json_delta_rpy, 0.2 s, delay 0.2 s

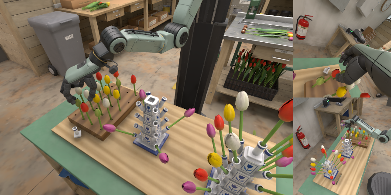R 704 -324 1018, 10 -14 -99, 63 -76 17, 42, tips 19 26 149, 31 87 150, 9 87 150, -13 49 80. Camera 1029 113 1431, -68 -32 -66, -41 91 -2

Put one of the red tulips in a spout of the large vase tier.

{"arm": {"position": {"x": -0.2, "y": -0.5, "z": -6.5}, "thumb": {"thumb_x": -0.1, "thumb_y": 1.4, "thumb_z": 0.5}, "middle": {"middle_x": 0.0, "middle_y": -1.5, "middle_z": 0.6}}}
